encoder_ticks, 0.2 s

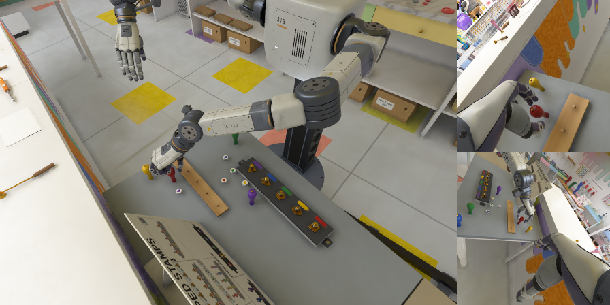R joints -38 117 42 97 129 -55 -32, 540 -319 1113, 0 0 -100, 65 76 0, 96, tips 15 -12 123, 21 106 124, 4 106 125, -13 107 122, -28 104 102. L joints 94 12 -111 68 85 -38 26, 681 -31 925, 0 0 -100, -80 60 0, 42, tips 15 -18 125, 23 -75 126, 6 -75 125, -10 -41 65, -22 -39 59. Torso joints 694. Base. Camera 885 500 1638, -42 -48 -77, -71 70 -5
1611,3377,2524,3153,3517,1423,1685,96,15,-12,123,21,106,124,4,106,125,-13,107,122,-28,104,102,3116,2186,787,2821,3018,1612,2348,42,15,-18,125,23,-75,126,6,-75,125,-10,-41,65,-22,-39,59,694,0,0,2048

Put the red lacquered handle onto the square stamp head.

1609,3377,2523,3153,3516,1425,1684,96,15,-12,123,21,106,124,4,106,125,-13,107,122,-28,104,102,3109,2186,789,2817,3011,1614,2350,42,15,-18,125,23,-76,125,6,-75,125,-10,-41,65,-21,-39,60,695,0,0,2048
